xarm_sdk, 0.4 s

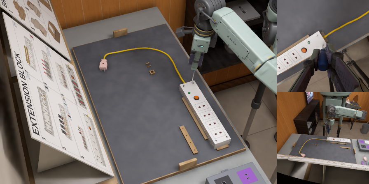R 536 -3 152, 9 -3 -100, -47 -88 -2, 14. Base. Camera 972 861 1124, -17 -63 -76, -96 28 -2
arm.set_servo_cartesian([536.1, -3.0, 152.1, -179.1, -5.2, -28.2])
arm.set_gripper_position(96)
base.move(0.0, 0.0, 0.0)

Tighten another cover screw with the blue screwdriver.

arm.set_servo_cartesian([534.9, -3.0, 152.1, -179.5, -5.3, -81.6])
arm.set_gripper_position(37)
